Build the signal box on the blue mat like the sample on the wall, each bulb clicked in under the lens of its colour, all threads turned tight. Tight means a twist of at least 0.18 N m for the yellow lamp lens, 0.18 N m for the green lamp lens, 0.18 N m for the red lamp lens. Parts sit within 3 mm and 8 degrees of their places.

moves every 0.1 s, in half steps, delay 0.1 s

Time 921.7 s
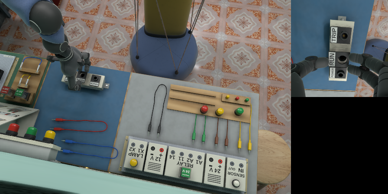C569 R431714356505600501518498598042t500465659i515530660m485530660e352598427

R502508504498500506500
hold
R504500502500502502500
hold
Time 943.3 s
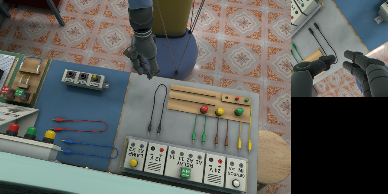C569 R505700352506595469438528573018t500479677i515520678m485519678e407571384

R610510491502498494500e580516445
R609510489501498492500e581512453
R611510489499498492500
R609508489500498494500
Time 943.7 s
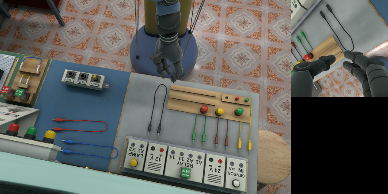C569 R528702350510595470439530573018t500479677i515520678m485519678e426573373

R610510491500498494500e583520461
R610510491500498494500e583520465
R612510491500498494500e584522467
R609510489502498494500e580524472
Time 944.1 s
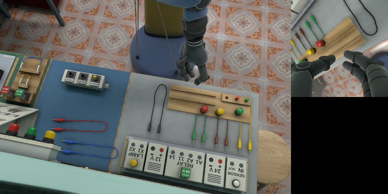C569 R549704348513595471439531573018t500479677i515520678m485519678e442575367

R609510489501498492500e580526476
R607508489
R609508489500500494500
R608510491500500494500
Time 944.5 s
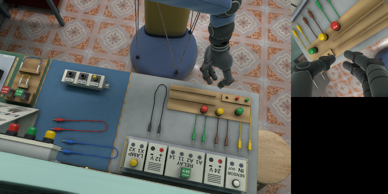C569 R575707345517594472439533572018t500479677i515520678m485519678e466581361

R600510492500498494500e571528486
R582506493500498494500e556522492
R560504495e536518493
R530502498e518512497
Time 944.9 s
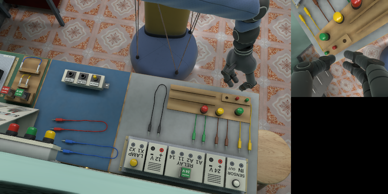C569 R595709343521594473440534572018t500479677i515520678m485519678e479585360

R508500499498500498500
hold
hold
R499506486511500507500
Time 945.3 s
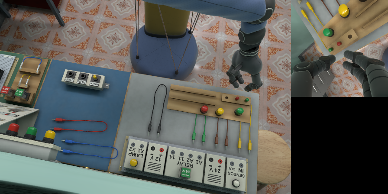C569 R597710343522594472440535572018t500479677i515520678m485519678e480585360

R499514468524500518500
R501520458530500522500
R501522460530500522500
R499522468524500520500
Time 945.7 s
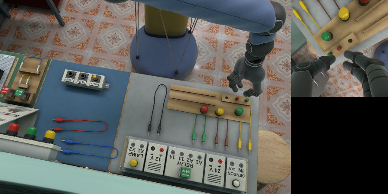C569 R596713338512598486437519576018t500479677i515520678m485519678e486588359

R500526476517500517500
R501528488511500509500
R500526496
R498514500
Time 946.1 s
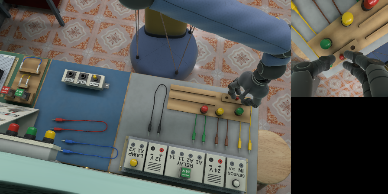C569 R596719332501600501436500577018t500479677i515520678m485519678e497594359

hold
R500498502
hold
Rt500505500i500496500m500496500
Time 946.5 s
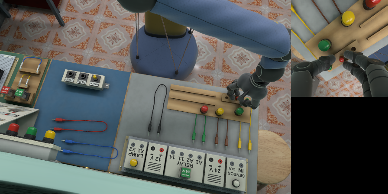C569 R596721332501600500436500577018t500479677i515520678m485519678e497594358

Rt500506500i500495500m500495500
Rt500506500i500495500m500495500
Rt500506500i500495500m500495500
Rt500506500i500495500m500495500
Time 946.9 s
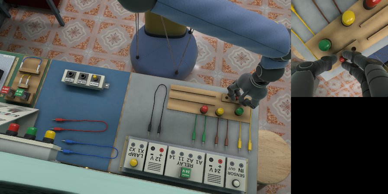C569 R596721332501600500436500577009t500484677i515516678m485515678e497595358

Rt500506500i500495500m500495500
R500496502i500495500m500495500
R500490502t500502499i500499499m500499499
R500482502t500502498i500498499m500499499
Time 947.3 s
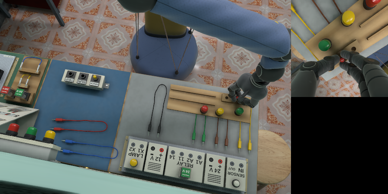C569 R596721332501600500436500577000t500490677i515511679m485510679e497594358

R500476502
R498472502t500503499m500498500
R482462505496500498500
R461454509492500497500e448460506
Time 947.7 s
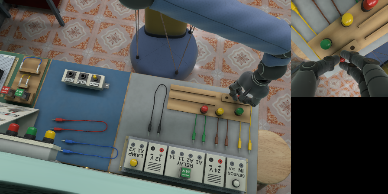C569 R595716332501600500436501577000t500490676i515511678m485510678e494590359

R429454514488500495500
R407458517483500491500
R395460518481500489500
R393462521481500489500
